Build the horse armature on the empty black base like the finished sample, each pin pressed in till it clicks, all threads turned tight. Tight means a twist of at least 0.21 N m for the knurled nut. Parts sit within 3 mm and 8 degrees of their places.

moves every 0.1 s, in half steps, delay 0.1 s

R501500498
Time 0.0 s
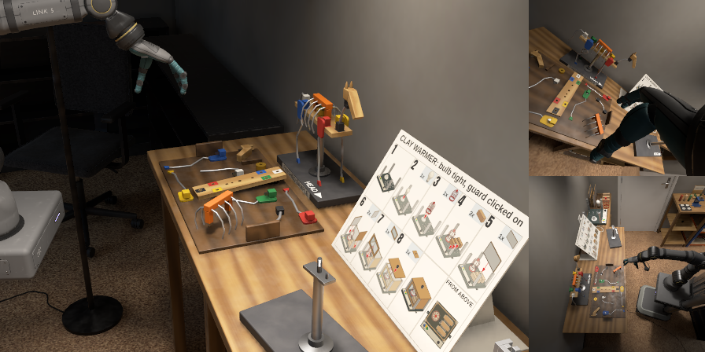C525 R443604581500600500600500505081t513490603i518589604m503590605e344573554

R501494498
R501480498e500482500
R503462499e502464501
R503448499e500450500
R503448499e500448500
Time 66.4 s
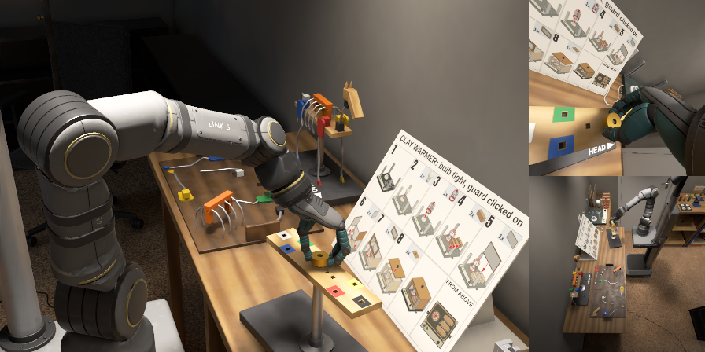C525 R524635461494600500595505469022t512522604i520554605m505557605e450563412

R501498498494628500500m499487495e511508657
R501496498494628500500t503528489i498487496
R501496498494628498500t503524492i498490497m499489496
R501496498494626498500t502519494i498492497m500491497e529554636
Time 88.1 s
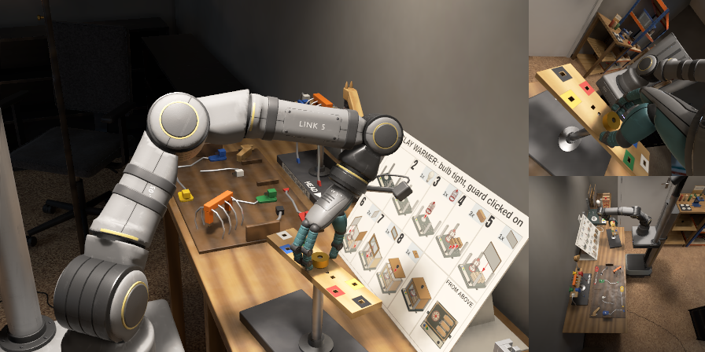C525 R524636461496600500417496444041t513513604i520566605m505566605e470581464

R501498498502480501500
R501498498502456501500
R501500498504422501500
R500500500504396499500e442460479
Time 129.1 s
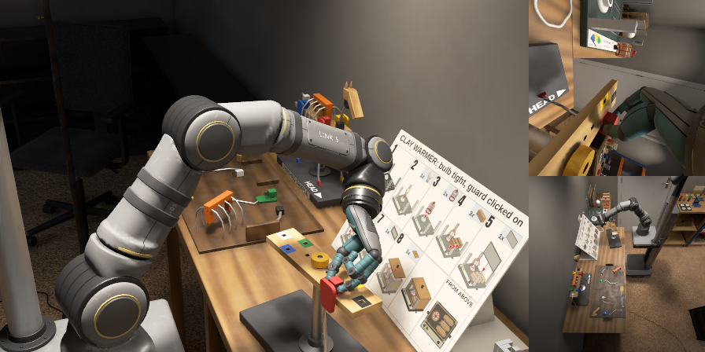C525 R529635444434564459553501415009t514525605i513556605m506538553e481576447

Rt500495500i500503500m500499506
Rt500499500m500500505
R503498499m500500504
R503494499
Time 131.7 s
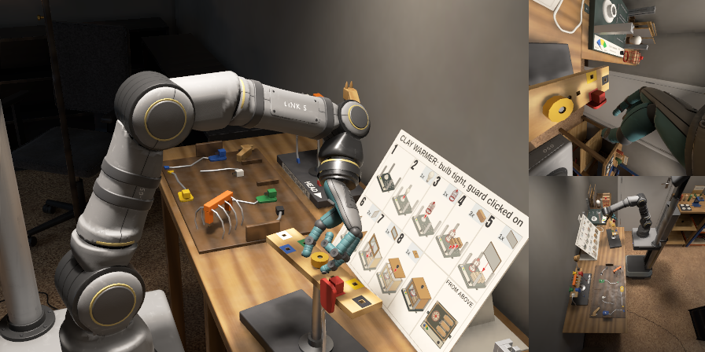C525 R520625447438571467560515422017t513519605i513560605m506536562e465567447

B501561498
B501556499
B500546499
B500533499
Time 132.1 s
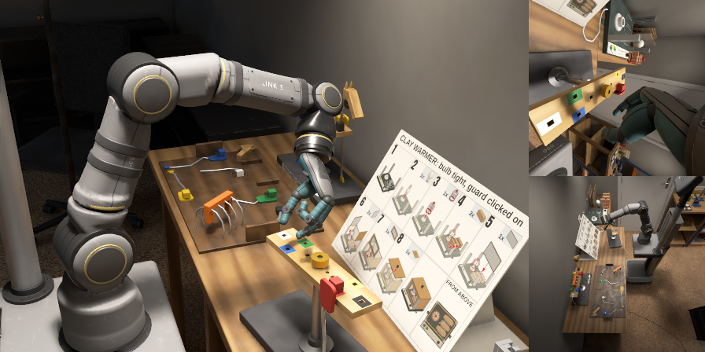C525 R512625471438571467560515421017t513519605i513560605m506536562e457567470

B500517499
hold
hold
hold
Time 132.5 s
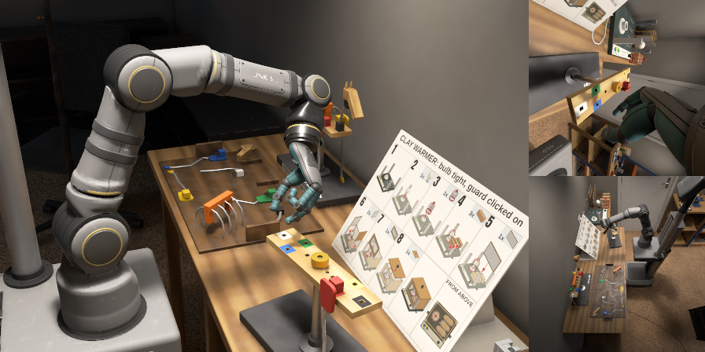C525 R509625479438571467560515421017t513519605i513560605m506536562e454567478

hold
hold
hold
R497502508503498499500
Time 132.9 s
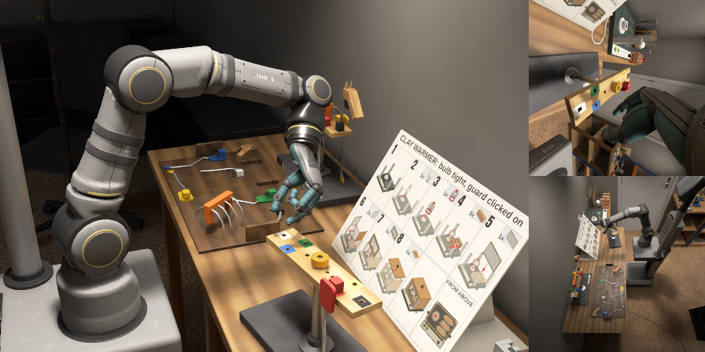C525 R510625479438571467560515421017t513519605i513560605m506536562e454567478

R491506518505496498500
R483510536510490495500
R472516554515486495500
R462522576520480490500
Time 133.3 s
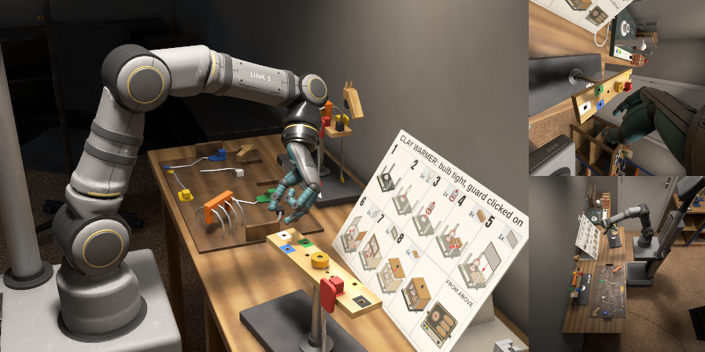C525 R508626482440573467562516423017t513519605i513560605m506536562e453566478

R454528592525478490500
R448530602527474489500
R446532608530474487500
R445534610532472488500
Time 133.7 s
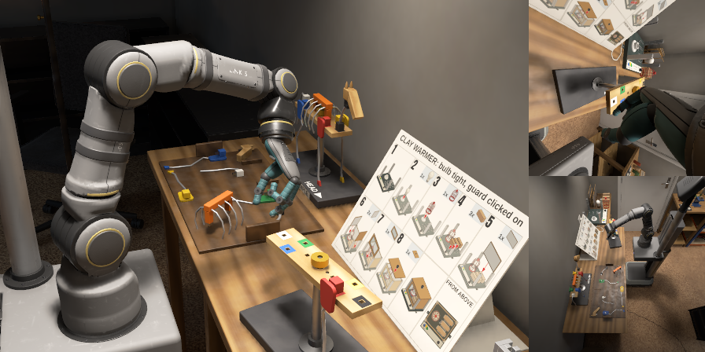C525 R501631497449580470572522434017t513519605i513560605m506536562e447565477

R445534610532472488500
R443534609532472488500
R445534610532472488500
R445534610532472488500
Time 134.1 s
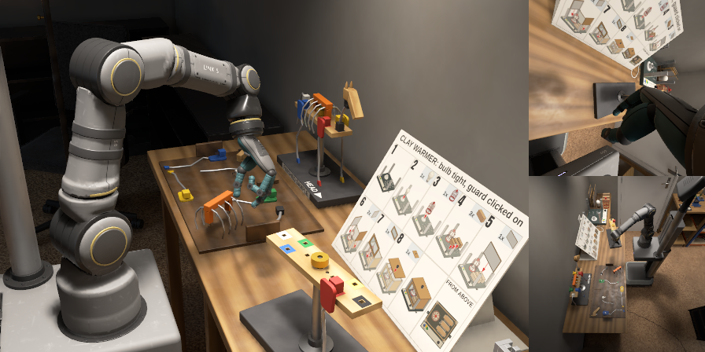C525 R491637516460589478584526453017t513519605i513560605m506536562e443564477

R446536608532472488500
R445536610532472488500
R446534608533472486500
R446534608530472487500
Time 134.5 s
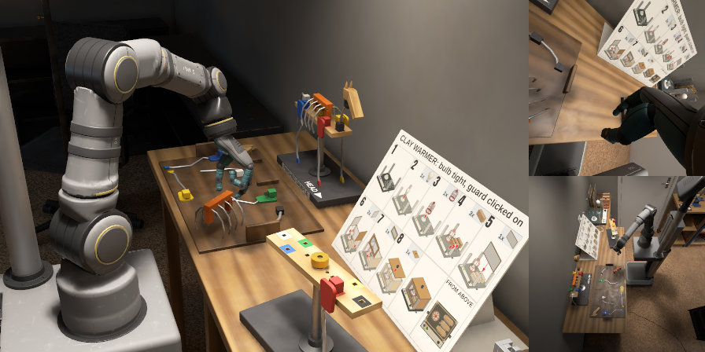C525 R482644536469595489592527473017t513519605i513560605m506536562e441564479

R444536607532472488500
R445536610532472488500
R446536608533472486500
R446536608533472486500
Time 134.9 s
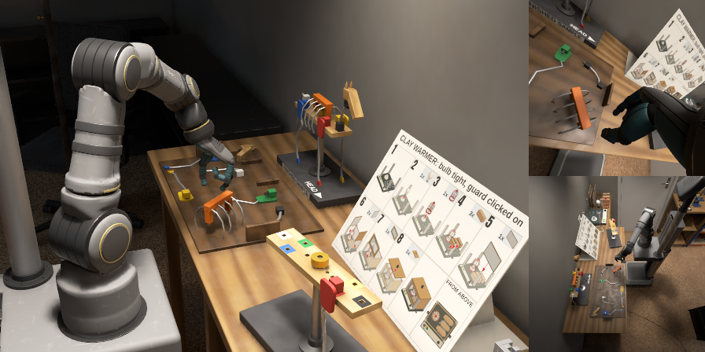C525 R472650556478597502597523494017t513519605i513560605m506536562e442565484

R446536608532472488500
R448536609532472488500
R449536607530472487500
R452538604530474487500
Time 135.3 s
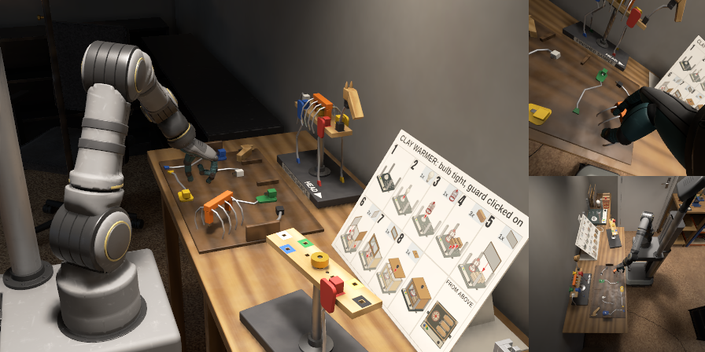C525 R462657575483597517598515514017t513519605i513560605m506536562e442569493

R455540594527476489500
R463544578525480490500
R474546561520484492500
R486544540513490494500
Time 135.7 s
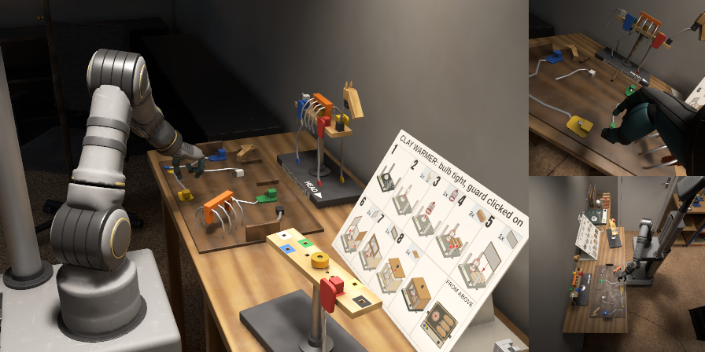C525 R452665594486594531595504531017t513519605i513560605m506536562e439577506

R494540521508494496500
R499530508
R501522503
hold
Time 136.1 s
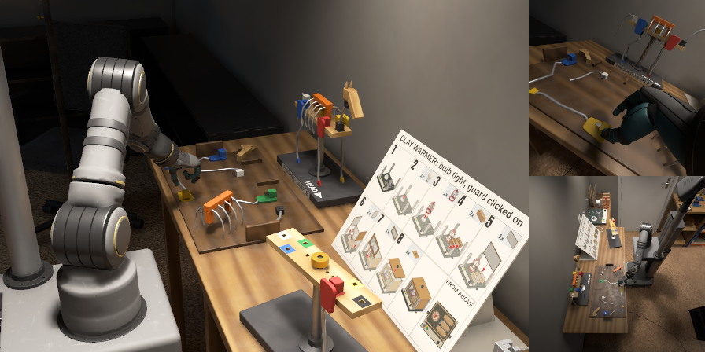C525 R451671599487593535594500535017t513519605i513560605m506536562e438580509

hold
hold
hold
R501504498
R501508496
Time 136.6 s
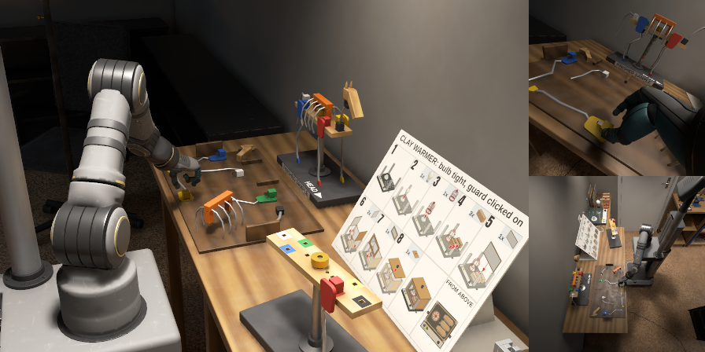C525 R451673599487593535594500534017t513519605i513560605m506536562e438580510

R501516496
R501522496
R503524499502498501500
R503524499
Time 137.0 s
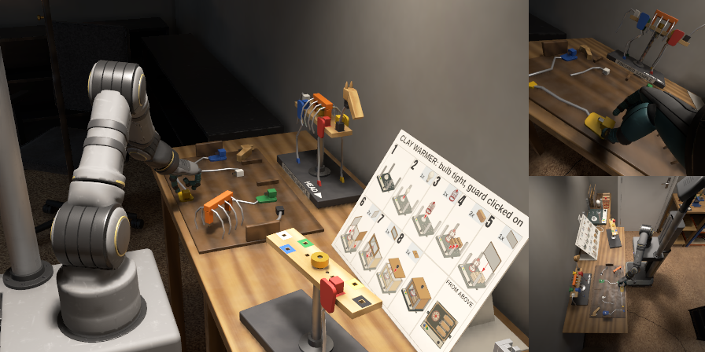C525 R451676598487593535594500535017t513519605i513560605m506536562e437581511

R503520497
R501514498
hold
hold
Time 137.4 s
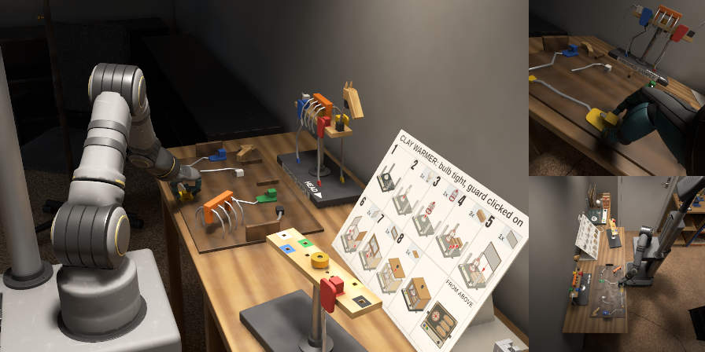C525 R451679598487592536594500535017t513519605i513560605m506536562e437583513

hold
Rt500503500i500497500
Rt500505500i500495500
Rt500505500i500495500
Rt500505500i500495500
Rt500504500i500495500
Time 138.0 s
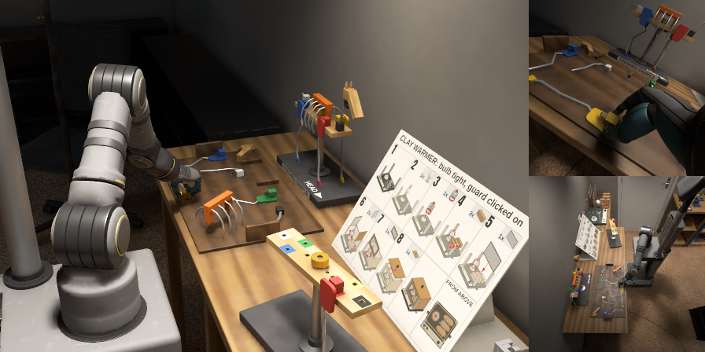C525 R451679599487592536594500535011t513523605i513556605m506536562e437583513

Rt499504500i500495500
Rt500501500i500498500
Rt501510496i502489496m500500499
Rt502520492i504480492m500500497
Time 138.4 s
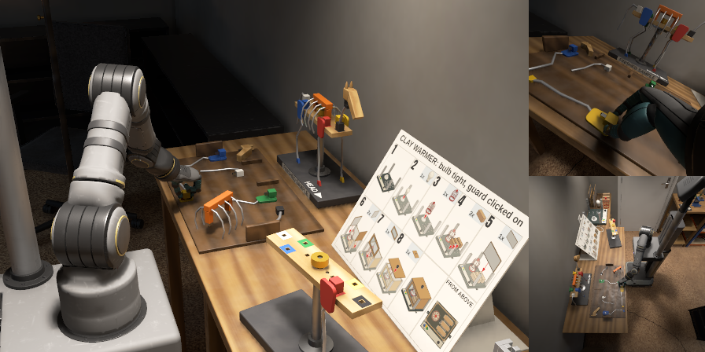C525 R451679599487592536594500535007t513525605i513553606m506537562e437583513

Rt503526488i505475488
Rm500500497
Ri503475488m500500497
Rt504524490
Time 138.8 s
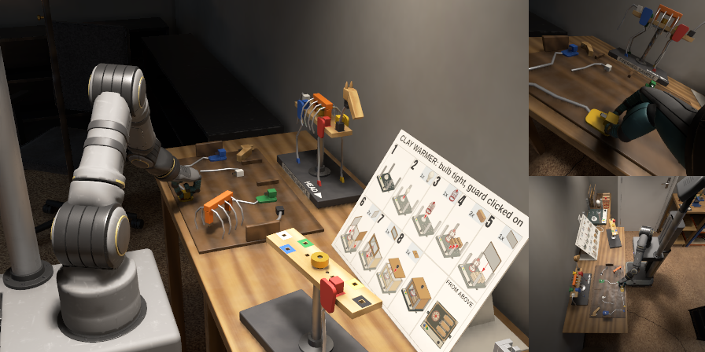C525 R451679599487593536594500535004t512527604i513552605m506537559e437583513

Rm500500497
hold
hold
R503494499t504525489m500500498
R503488499
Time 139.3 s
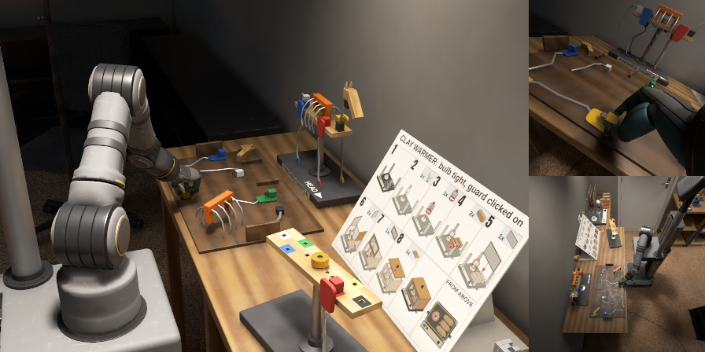C525 R451679599487592536594500535005t513527604i513551605m506537555e437583513

R503474497
R505458498501500498500m500501499
R517440495501496496500
R530426494502492494500
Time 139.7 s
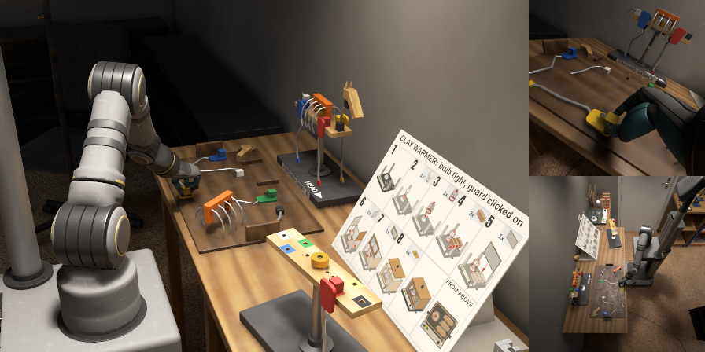C525 R451676598487593536594500535005t513527604i513551605m506537554e437581511

R550416491503486491500
R569412487505482487500
R586414484504476482500
R598416482505474481500
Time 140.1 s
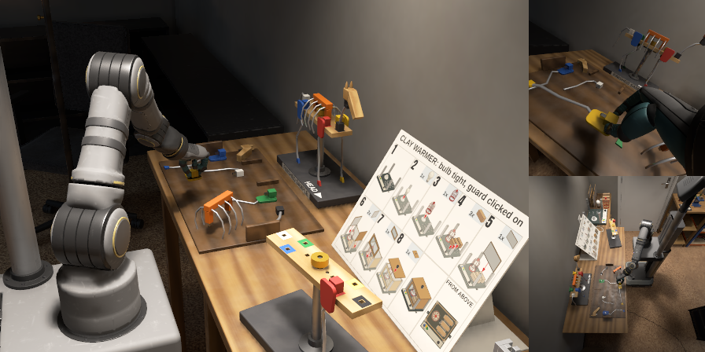C525 R458662597489592537591494542005t513527604i513551605m506538553e439575504

R605418480505472481500
R606420479507472479500
R606422472506472479500
R600426464504472476500
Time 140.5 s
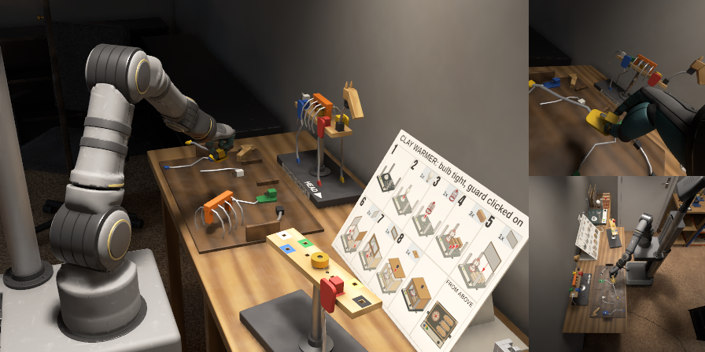C525 R476648594494592538581482555005t513527604i513551605m506538553e443570495

R598428452503474474500
R594434440502476471500e515484446
R592438429500478470500e517484440
R590440422500478470500e511486440
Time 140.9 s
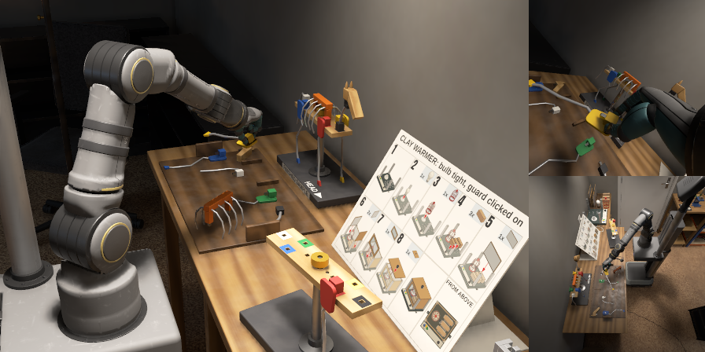C525 R493635587502592540567469567005t513527604i513551605m506538553e445567486

R587444417499478468500
R586444416499478468500
R584446414499480468500
R584446414499480468500
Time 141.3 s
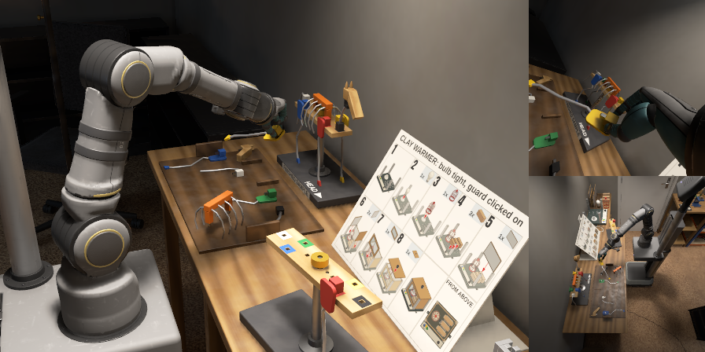C525 R509625574515590541550458575005t513527604i513551605m506538553e446565477

R581448410497480467500
R574450406496480464500
R566452399495482466500
R558454391493484466500
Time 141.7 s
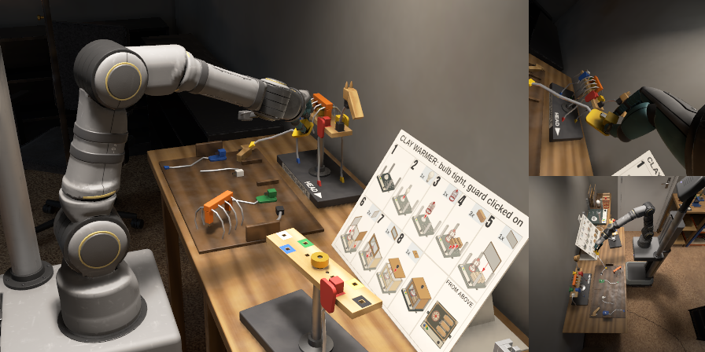C525 R525615556529586542529450582005t513527604i513551605m506538553e445563471

R550458386491484465500
R543462381490484464500
R539462380490484464500
R539462380490484464500
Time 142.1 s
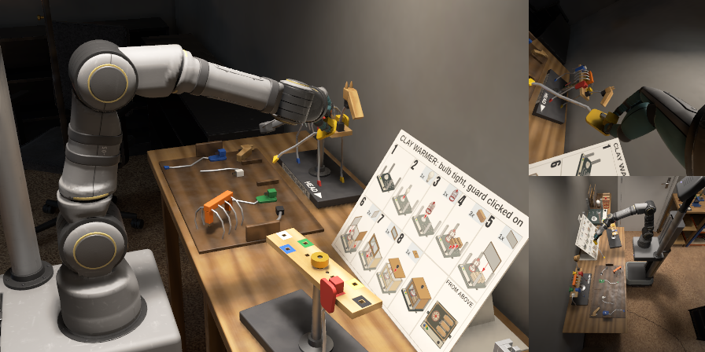C525 R533608539542581542512449586005t513527604i513551605m506538553e443563469

R539462380490484462500
R539462380490484462500
R535464379488484464500
R530464377488484464500
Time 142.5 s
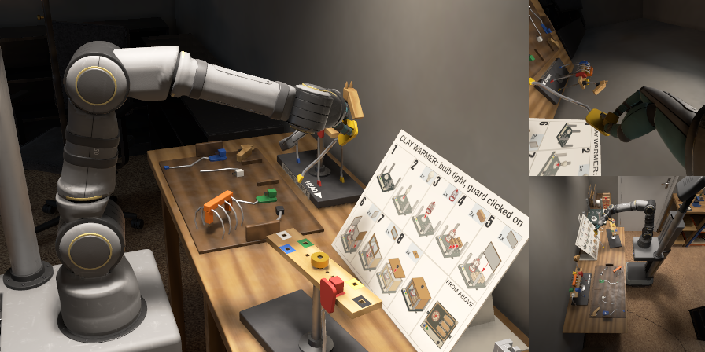C525 R540601518555572542492454589005t513527604i513551605m506538553e443563466

R522468374487484466500
R516470374487484466500
R508474371485484465500
R502476371484484462500
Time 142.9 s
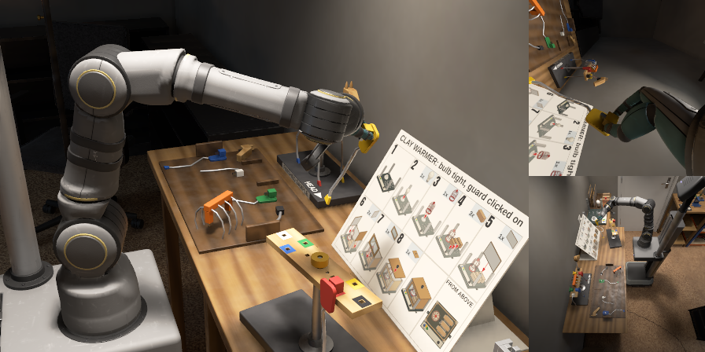C525 R545595496566562543474465590005t513527604i513551605m506538553e447563464

R494480368484484462500
R492484369483486464500
R491492373484486467500
R489502383484486469500
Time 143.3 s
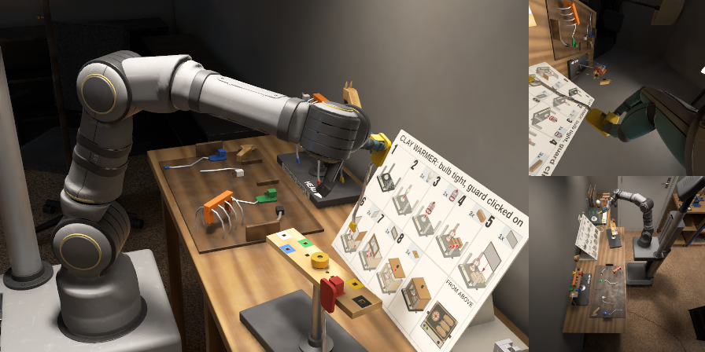C525 R545591474575550544459481589005t513527604i513551605m506538553e451565460

R489524400486488474500
R490548422489490479500
R493576449493494485500
R498598470
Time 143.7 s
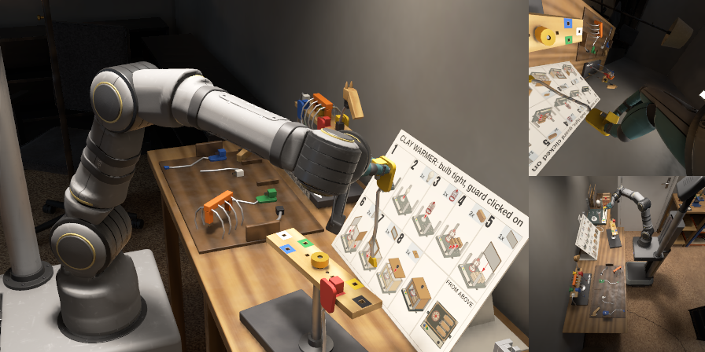C525 R543595454579540546450498587005t513527604i513551605m506538553e457568455

R498614487499498497500
R498620495
R491612495
R486600493
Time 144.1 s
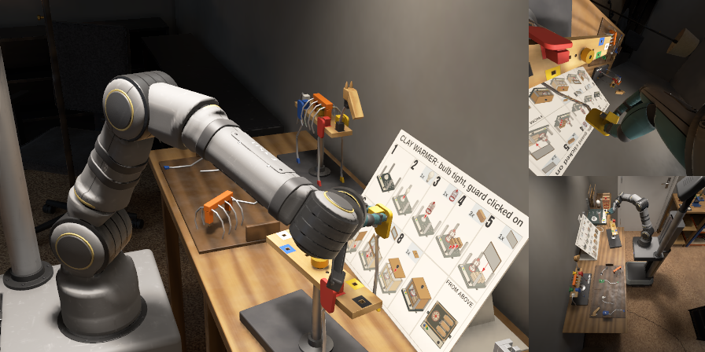C525 R542612451580538547449500586005t513527604i513551605m506538553e461569454

R479580488
R475564487
R475542487
R479528488
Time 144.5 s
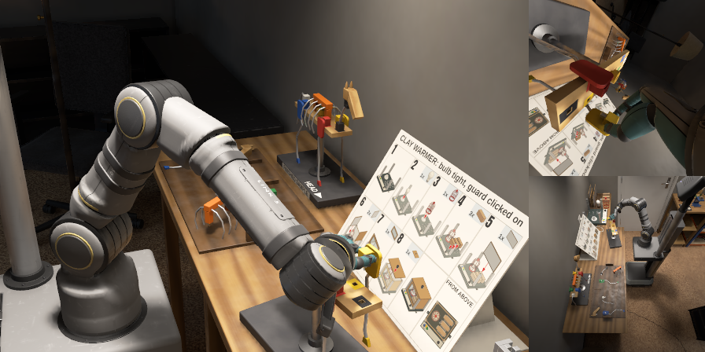C525 R539627449580538547449500586005t513527604i513551605m506538553e465572452

R486516491
R491510495
hold
hold
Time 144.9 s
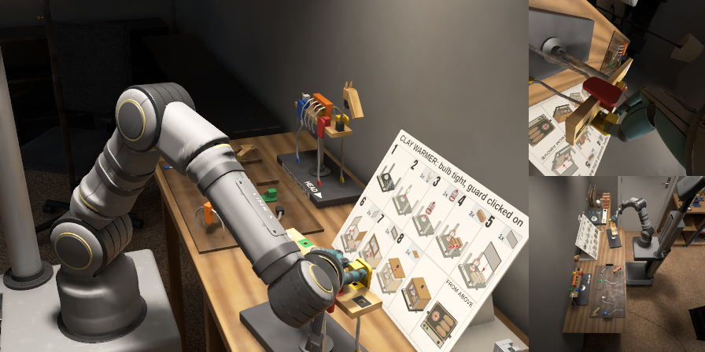C525 R536631447580538547449500586005t513527604i513551605m506538553e465572451

hold
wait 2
R502500501
hold
hold
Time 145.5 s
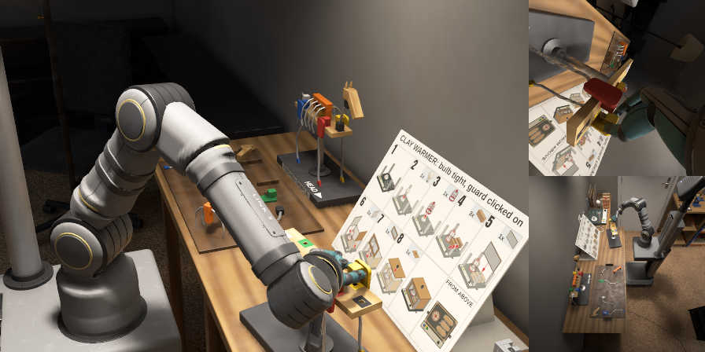C525 R536632447580538547449500586005t513527604i513551605m506538553e465572451

R501500503497496501500
R501500503496494505500
R503500503497494508500
R504500501497494508500
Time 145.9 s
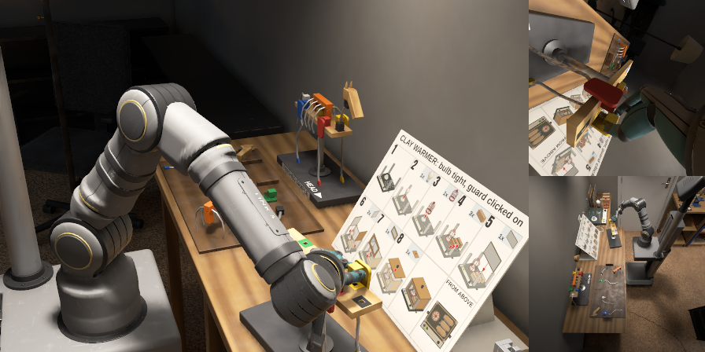C525 R536632448578540548447500585005t513527604i513551605m506538553e465572451

R504504501498496506500
R502508501
R502512501
R500514500
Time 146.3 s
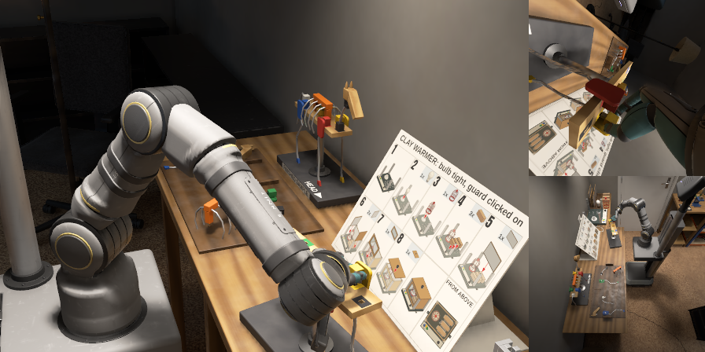C525 R536633448576543549446500584005t513527604i513551605m506538553e467573451

R500512500
R500510500
hold
hold
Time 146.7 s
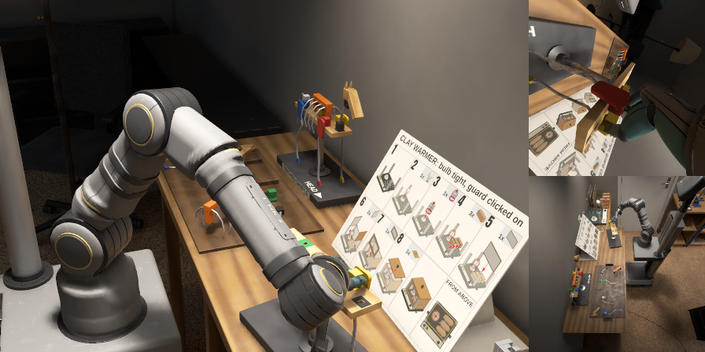C525 R536635448576543549446500584005t513527604i513551605m506538553e467574451

hold
Rt502519493i503481492
Rt501507498i501493498
Rt500499500i500501500
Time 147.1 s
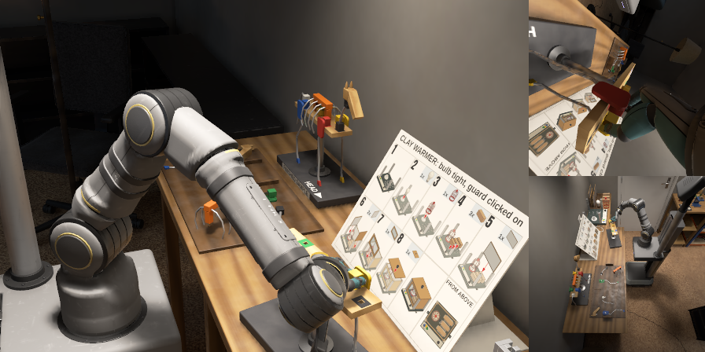C525 R536635448576543549446500584005t513527604i513552605m506538553e468574451

Rt500499500i500501500
Rt500498500i500502500
Rt500498500i500502500
Rt500494500i500505500m500500501
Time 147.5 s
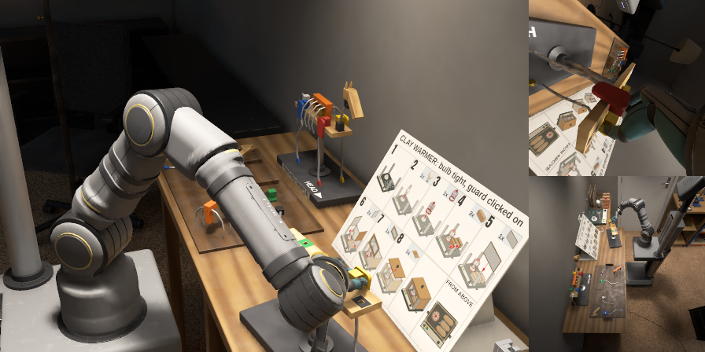C525 R536635448576543549446500584009t513525604i513554605m506538553e468574451

Ri500505500m500499504
Rm500500505
Rm500500505
Rm499500505
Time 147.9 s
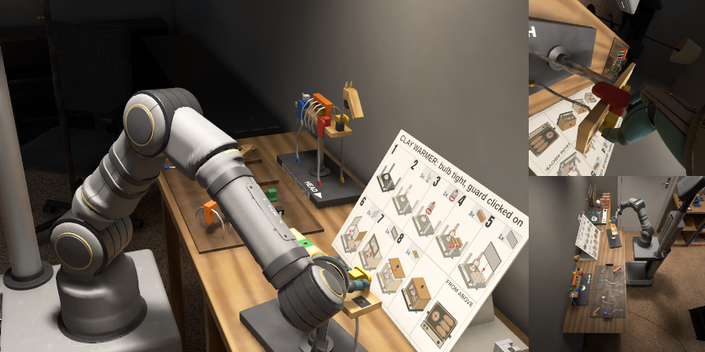C525 R536635448576543549446500584016t513519604i513559605m506537557e468574451

R500496500
R496490499m500499503
R493480495
R490468492m500500501
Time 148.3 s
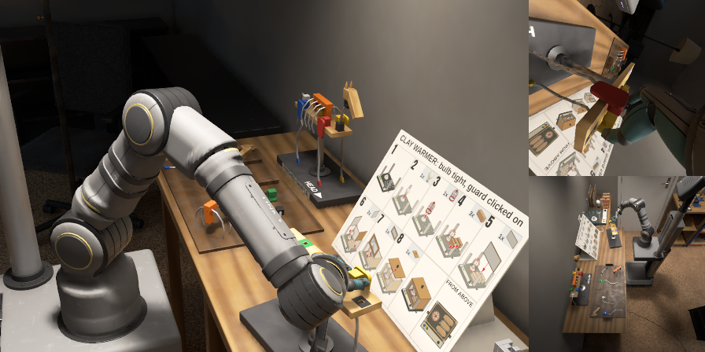C525 R536634448576543549446500584017t513519604i513560605m505536562e467574451

R492456493499504496500
R499448497497508490500
R513448505497514484500
R528450512496520477500
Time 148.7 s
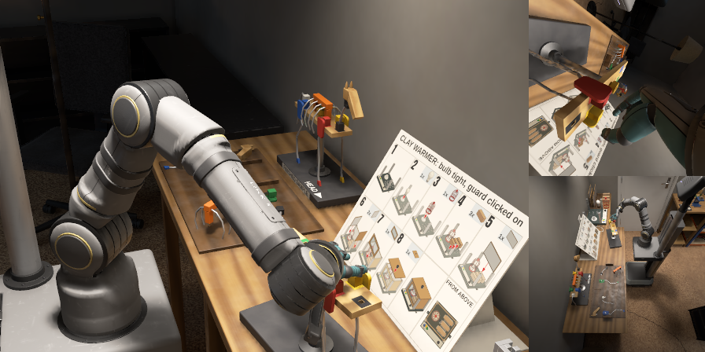C525 R535627447579541546448502586017t513519604i513560605m505536562e463571452

R546454521495524473500
R554458526494528468500
R561460531493530468500
R563464531493532466500
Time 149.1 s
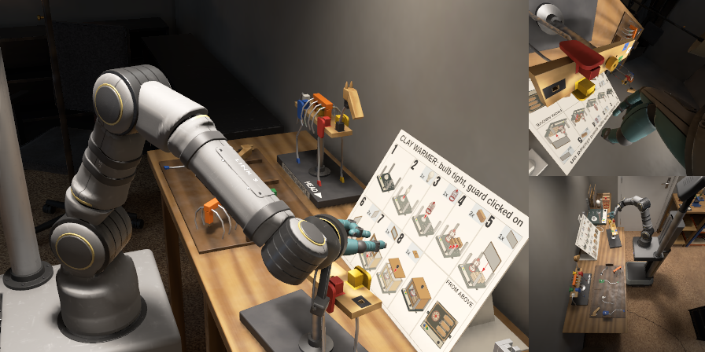C525 R543618450590528533462512592017t513519604i513560605m505536562e457567455

R562466535494532468500
R562472540495532473500
R559478549499534480500
R557486559501538485500
